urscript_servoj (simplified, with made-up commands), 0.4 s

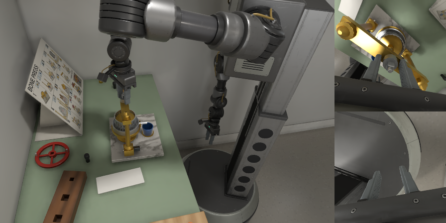R joints 5 7 -116 25 6 -5 -94, 83 -173 397, 3 24 -97, 47 -86 -19, 40. L joints 109 31 -125 114 -61 6 -142, 481 243 986, 0 0 -100, 76 -65 0, 38. Torso joints 799. Base. Camera 219 936 1572, 10 -74 -66, -98 -18 6
right: servoj([0.0813, 0.1231, -2.0181, 0.4288, 0.1091, -0.0800, -1.6341])
right: rq_move(163)
left: servoj([1.9085, 0.5443, -2.1750, 1.9893, -1.0714, 0.0995, -2.4704])
left: rq_move(167)
set_torso([0.799])
set_base([0.000, 0.000, 0.0000])

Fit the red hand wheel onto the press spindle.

right: servoj([0.0808, 0.1224, -2.0181, 0.4268, 0.1093, -0.0791, -1.6340])
left: servoj([1.9159, 0.5456, -2.1720, 1.9919, -1.0758, 0.1064, -2.4689])
